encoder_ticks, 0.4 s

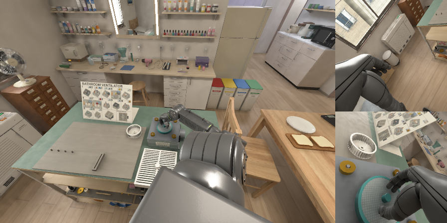R joints -24 43 28 92 47 -51 1, 370 -566 123, 0 0 -100, 94 -34 0, 36, tips 13 15 104, 20 64 105, 5 64 105, -8 34 56, -18 33 51. L joints -56 74 75 129 80 -76 23, 384 414 421, 0 0 -100, -100 0 0, 81, tips 13 10 103, 18 -89 104, 3 -90 105, -11 -90 102, -24 -88 86. Torso joints 876. Base. Head -62 42. Camera 90 -74 754, 34 -66 -67, -89 -46 0
1775,2539,2372,3093,2587,1469,2061,36,13,15,104,20,64,105,5,64,105,-8,34,56,-18,33,51,1408,2885,2907,3511,2954,1186,2313,81,13,10,103,18,-89,104,3,-90,105,-11,-90,102,-24,-88,86,876,0,0,2048,1338,2525

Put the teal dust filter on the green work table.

1780,2535,2365,3087,2583,1476,2059,33,13,17,104,20,61,105,5,62,105,-8,34,55,-18,33,50,1408,2885,2907,3511,2954,1186,2313,81,13,10,103,18,-89,104,3,-90,105,-11,-90,102,-24,-88,86,876,0,0,2048,1339,2525
